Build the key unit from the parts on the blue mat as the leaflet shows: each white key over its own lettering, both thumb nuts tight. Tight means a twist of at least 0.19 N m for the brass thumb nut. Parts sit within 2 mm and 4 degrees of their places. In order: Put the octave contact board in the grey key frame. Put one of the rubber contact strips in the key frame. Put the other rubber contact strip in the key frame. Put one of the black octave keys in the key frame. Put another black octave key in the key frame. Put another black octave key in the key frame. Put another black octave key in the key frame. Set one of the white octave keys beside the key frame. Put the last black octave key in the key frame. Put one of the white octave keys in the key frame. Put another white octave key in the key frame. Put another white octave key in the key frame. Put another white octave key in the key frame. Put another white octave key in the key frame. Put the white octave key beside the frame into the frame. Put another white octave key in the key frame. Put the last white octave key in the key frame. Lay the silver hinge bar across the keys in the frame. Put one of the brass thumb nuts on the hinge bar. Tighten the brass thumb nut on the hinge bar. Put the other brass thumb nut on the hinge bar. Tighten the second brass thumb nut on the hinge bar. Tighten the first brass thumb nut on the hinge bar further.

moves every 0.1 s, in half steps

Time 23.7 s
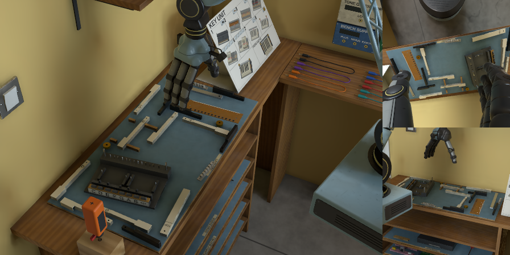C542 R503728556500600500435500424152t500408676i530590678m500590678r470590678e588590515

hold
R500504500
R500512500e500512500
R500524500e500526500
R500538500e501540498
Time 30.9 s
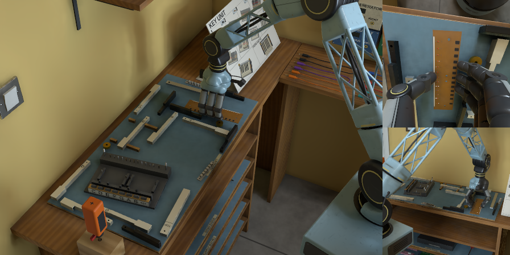C542 R522795611500600499460499408042t500466676i530531678m500531678r470531678e589653551

hold
hold
Rt500503500i500497500m500497500r500497500
Rt500506500i500494500m500494500r500494500
Rt500510500i500490500m500491500r500491500
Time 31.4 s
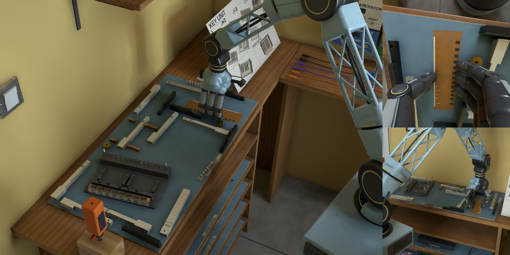C542 R523796611500600500460500408038t500467676i530529678m500529678r470529678e589653551

Rt500502500i500500501m500500501r500500501
Rt500506499i500499500m500499500r500499500
Rt500507498i500498499m500498499r500498499
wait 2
R500490497
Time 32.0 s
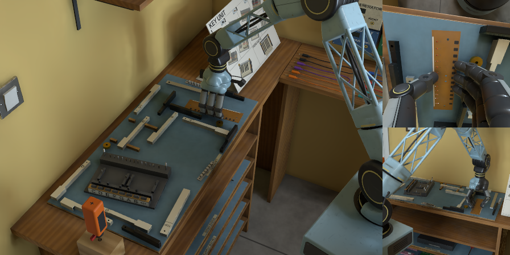C542 R523796611500600500460500408032t500470676i530526678m500526678r470526678e589653551

R500476497
R497448497500502500500
R494428495500506500500
R485416481500518500500
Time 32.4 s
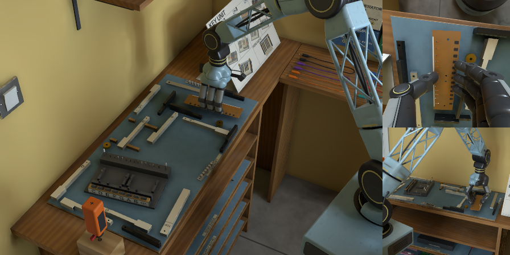C542 R522787611500600500459500409032t500471676i530526678m500526678r470526678e591649548

R474420466500534500500
R455438448500552500500
R441458433498566499500
R434480424497574500500
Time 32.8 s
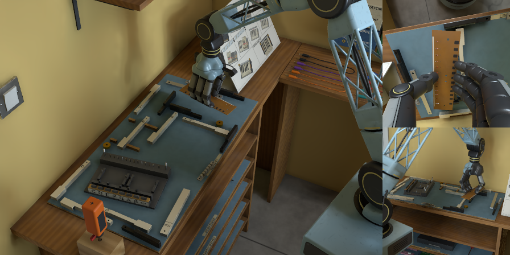C542 R514774601499600500431500427032t500471676i530526678m500526678r470526678e588642537

R432492423498578499500
R432500420498580499500
R429500420500580500500
R431500421500580500500
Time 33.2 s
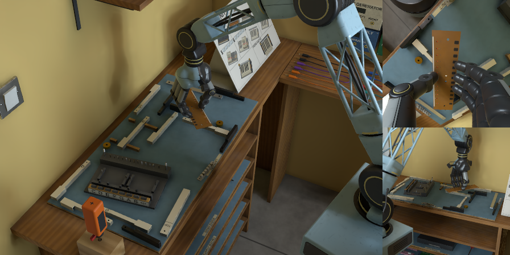C542 R500773586500600500403500474032t500471676i530526678m500526678r470526678e578641527

R432498420500580500500
R430500418500580500500
R430500418500580500500
R431500421499580502500
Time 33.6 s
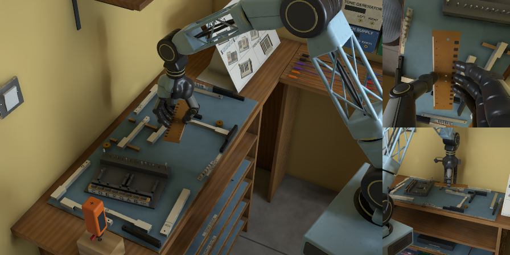C542 R486773570500600500404500529032t500471676i530526678m500526678r470526678e569642516

R431500421499580502500
R431498421500580500500
R432500420500580500500
R432500420500582500500
